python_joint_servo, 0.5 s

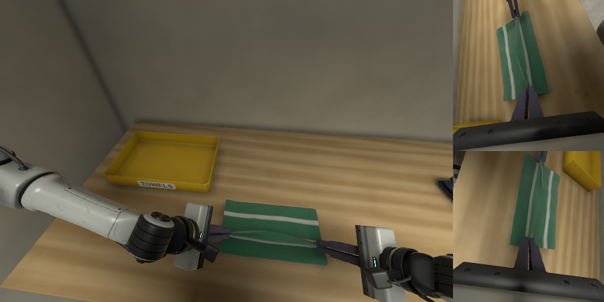R joints 76 86 -119 138 -147 35 -19, 338 -241 843, 42 34 -84, 90 -1 44, 4. L joints 75 40 -116 133 -157 54 15, 347 33 843, 37 -44 -82, -90 7 -44, 5. Torso joints 400. Base. Head 6 45. Camera 151 8 1372, 71 7 -70, 10 -100 0
right.servo_j([1.322, 1.501, -2.076, 2.405, -2.558, 0.603, -0.328])
right.gripper.move(0.004)
left.servo_j([1.308, 0.705, -2.024, 2.321, -2.738, 0.949, 0.269])
left.gripper.move(0.005)
torso.move(0.400)
base.move(0.000, 0.000, 0.000)
head.move(0.098, 0.781)

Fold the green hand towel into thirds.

right.servo_j([1.409, 1.429, -2.031, 2.342, -2.088, 0.738, -0.550])
right.gripper.move(0.038)
left.servo_j([1.419, 0.652, -2.022, 2.245, -2.364, 0.856, 0.191])
left.gripper.move(0.038)
